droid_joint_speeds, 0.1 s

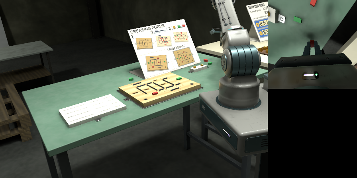R joints 101 52 -21 72 20 60 -86, -179 -584 47, 2 0 -100, -63 -78 -1, 13. Torso joints 519. Base. Camera 554 858 517, -10 -92 -38, -98 15 -10

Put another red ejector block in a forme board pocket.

[-0.31, -0.49, 0.08, 0.79, -0.14, -0.33, -0.21, 0.92, 0.000, 0.000, 0.000, 0.00]
